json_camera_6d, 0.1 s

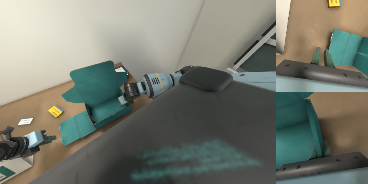R -87 71 649, -27 35 90, 83 -39 40, 9. L -445 243 471, 5 30 95, 81 -57 14, 15. Base. Camera 586, 0 -60 -80
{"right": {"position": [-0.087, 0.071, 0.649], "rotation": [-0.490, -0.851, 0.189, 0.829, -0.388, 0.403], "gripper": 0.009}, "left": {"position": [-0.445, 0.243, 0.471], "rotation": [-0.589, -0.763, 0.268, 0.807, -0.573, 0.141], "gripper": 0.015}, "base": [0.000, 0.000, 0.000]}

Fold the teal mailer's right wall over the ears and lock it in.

{"right": {"position": [-0.086, 0.072, 0.651], "rotation": [-0.490, -0.852, 0.185, 0.828, -0.388, 0.405], "gripper": 0.004}, "left": {"position": [-0.445, 0.253, 0.487], "rotation": [-0.593, -0.759, 0.270, 0.803, -0.583, 0.124], "gripper": 0.015}, "base": [0.000, 0.000, 0.000]}
